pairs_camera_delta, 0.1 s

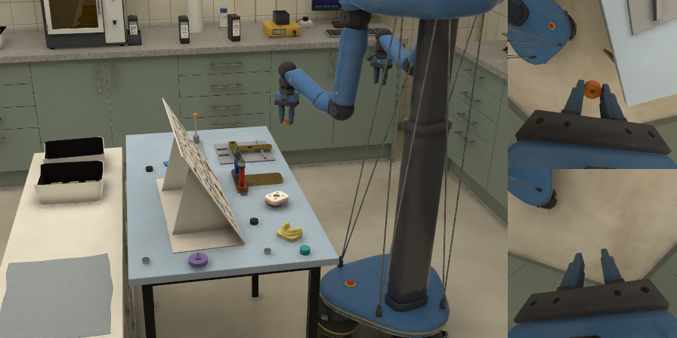R 610 -423 3170, 0 91 42, -71 -30 63, 33. L 139 -207 2795, 0 91 42, -93 -15 33, 31. Base. Camera 1065, 0 -91 -42

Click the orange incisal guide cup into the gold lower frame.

R: position x=+0 y=+0 z=+0 | L: position x=-28 y=+21 z=-40 rotation rx=-0.5 ry=-7.5 rz=-2.9 grip=-31 | base forward=+0 left=+0 turn_left=+0.0
